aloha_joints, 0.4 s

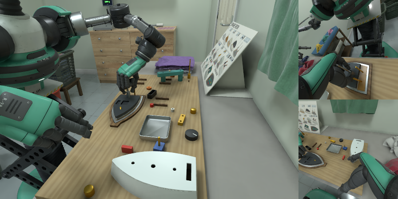R joints 146 105 -121 125 -76 67 -144, 419 -288 153, -17 57 -80, 98 2 -20, 96, tips 15 -9 124, 23 102 126, 7 103 125, -10 40 66, -21 39 60. L joints 113 30 -108 87 140 -80 -94, 445 43 74, -6 -1 -100, 78 63 -5, 8, tips 15 -29 124, 16 -63 124, 6 -43 74, -10 -41 66, -22 -39 59. Torso joints 175. Base. Camera 669 -533 364, -21 85 -48, 98 21 -4
[1.968, 0.526, -1.878, 1.517, 2.451, -1.403, -1.639, 0.09, 0.015, -0.029, 0.124, 0.016, -0.063, 0.124, 0.006, -0.043, 0.074, -0.010, -0.041, 0.066, -0.022, -0.039, 0.059, 2.540, 1.834, -2.113, 2.188, -1.332, 1.176, -2.514, 1.00, 0.015, -0.009, 0.124, 0.023, 0.102, 0.126, 0.007, 0.103, 0.125, -0.010, 0.040, 0.066, -0.021, 0.039, 0.060, 0.175, 0.000, 0.000, 0.000]

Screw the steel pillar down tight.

[1.960, 0.526, -1.879, 1.517, 2.444, -1.398, -1.642, 0.13, 0.015, -0.029, 0.124, 0.015, -0.065, 0.125, 0.007, -0.043, 0.073, -0.010, -0.041, 0.066, -0.021, -0.039, 0.060, 2.539, 1.834, -2.113, 2.188, -1.332, 1.176, -2.514, 1.00, 0.015, -0.009, 0.124, 0.024, 0.103, 0.126, 0.006, 0.103, 0.125, -0.010, 0.040, 0.066, -0.021, 0.039, 0.060, 0.175, 0.000, 0.000, 0.000]
